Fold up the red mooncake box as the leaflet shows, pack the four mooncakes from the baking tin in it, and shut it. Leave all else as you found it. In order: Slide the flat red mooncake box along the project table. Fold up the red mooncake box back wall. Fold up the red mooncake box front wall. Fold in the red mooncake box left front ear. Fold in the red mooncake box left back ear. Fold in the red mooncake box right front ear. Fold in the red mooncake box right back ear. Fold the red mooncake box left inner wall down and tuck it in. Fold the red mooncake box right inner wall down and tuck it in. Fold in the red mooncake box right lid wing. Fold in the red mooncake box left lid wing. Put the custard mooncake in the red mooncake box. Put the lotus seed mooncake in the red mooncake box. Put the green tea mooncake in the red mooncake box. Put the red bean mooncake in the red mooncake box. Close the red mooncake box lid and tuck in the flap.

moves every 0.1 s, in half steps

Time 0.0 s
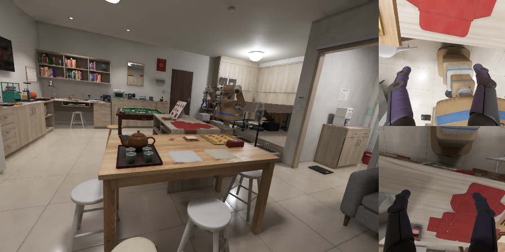C512 R559551834500600500552500415126t500426646i500574647e574477890 L599552779500600500448500585126t500575646i500426647e653476766

R501498502 L501498502
R491504509495500507500 L501498502500472500500
R475514521489500517500 L502498504500428500500e496502500
R463522527483500528500 L502496504500396500500
R459522529481500528500 L502496504500386500500e497500504
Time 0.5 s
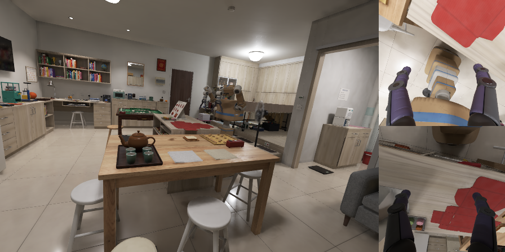C512 R553555838486599492552500415126t500426646i500574647e569477897 L599552779500600500411500546126t500575646i500426647e653476765

R461522528481500528500 L503498501500388500500
R461522528481500528500 L503498501500386500500e496498505
R462522526481500528500 L503498501500386500500
R460522527481500528500 L503498501499386498500e496500505
R460524527482500530500 L503500501500386500500e497498506
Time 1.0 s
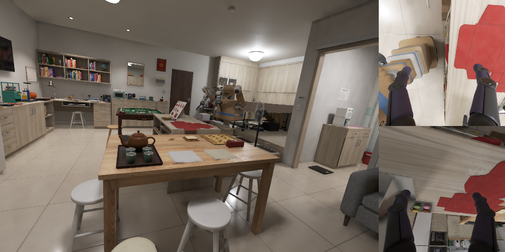C512 R541561844462589476552500415126t500426646i500574647e563479910 L599552779500600500414500449126t500575646i500426647e653476765

R461524528482502530500 L501498502500386500500e498498505
R472516520487500521500 L503498501500386500500e496502502
R489504509494500510500 L503498501500386500500e494504501
R499498503 L503498501500384500500e496502500
L503496501500386500500e496502500
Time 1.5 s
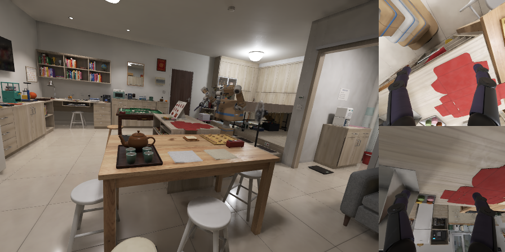C512 R536564847451582470552500415126t500426646i500574647e560481914 L599552779500600500489500401126t500575646i500426647e653476765

L498504492498410508500
L491512480493452520500
L488520470489476529500
L487520468486486533500
L485520469486486533500
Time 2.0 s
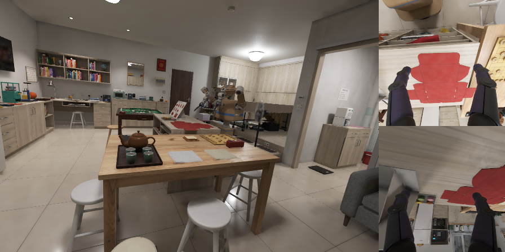C512 R536564847451582470552500415126t500426646i500574647e560481914 L595557773480598490537498407126t500575646i500426647e657478758

L484520470485486531500
L484520470485486531500
L484520470485486531500
L485520469485486531500
L486520471487486530500
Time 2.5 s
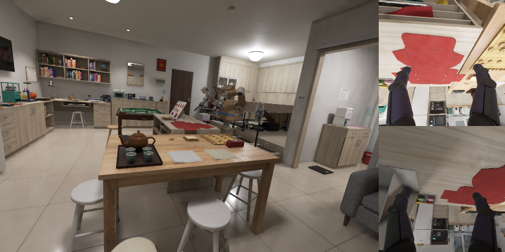C512 R536564847451582470552500415126t500426646i500574647e560481914 L589563764457587474549499413126t500575646i500426647e659482753

L488514479490490524500
L495504491495496512500
hold
L503498501
hold
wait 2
